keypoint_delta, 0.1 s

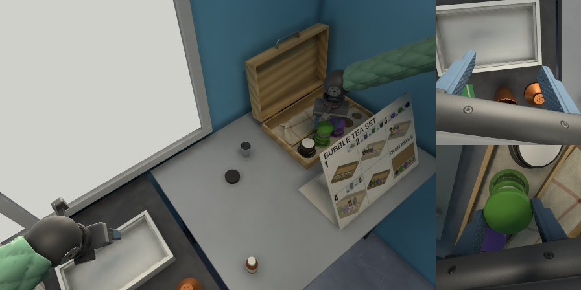R 323 844 726, 0 100 0, -96 0 28, 58. L -365 672 251, -10 94 33, 96 0 29, 81. Base. Camera 955, -8 78 62, 99 10 0

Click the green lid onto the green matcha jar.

R500514501490500503509499497 L500500501 B500500500
